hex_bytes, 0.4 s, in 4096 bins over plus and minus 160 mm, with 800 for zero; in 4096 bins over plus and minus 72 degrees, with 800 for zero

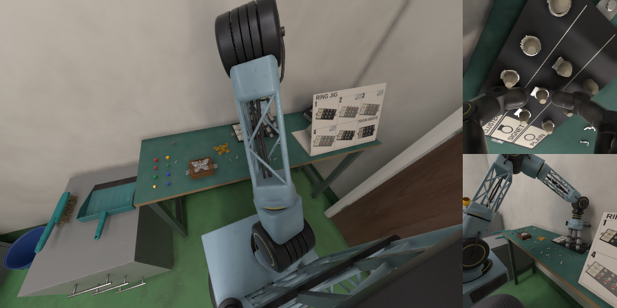R 149 605 714, -1 99 -12, 74 -7 -67, 29, tips 0 -28 157, 30 124 157, 0 25 160, -30 124 158. Camera 624, 0 77 64, 100 0 0

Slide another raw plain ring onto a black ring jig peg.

7D18276DB800800800CF080081180C800800800800800800800800800
